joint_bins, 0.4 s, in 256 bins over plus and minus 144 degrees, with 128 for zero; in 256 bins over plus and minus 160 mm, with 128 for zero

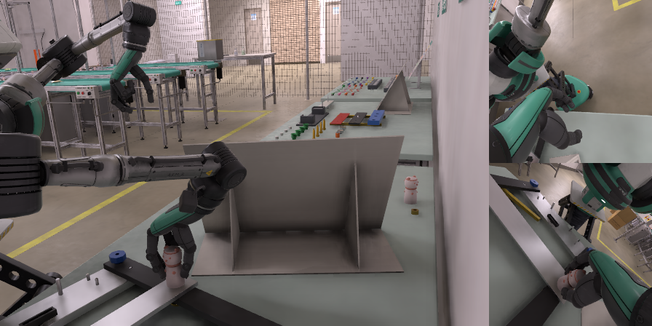R joints 109 41 -109 84 130 -94 -117, 463 -178 67, 0 -1 -100, -91 42 0, 23, tips 15 27 124, 24 64 125, 6 66 124, -10 43 56, -22 42 51. L joints 156 62 -117 108 133 -115 -129, 382 281 306, 35 2 -94, 93 5 35, 45, tips 15 -16 124, 24 -77 125, 6 -76 125, -10 -40 66, -21 -40 59. Torso joints 195. Base. Camera 526 -878 463, 10 95 -29, 99 -12 -6

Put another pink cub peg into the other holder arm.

131 142 125 142 126 153 162 21 128 128 128 128 128 128 128 128 128 128 128 128 128 128 128 128 128 128 128 128 128 128 120 128 128 128 128 128 128 128 128 128 128 128 128 128 128 128 128 128 128 128
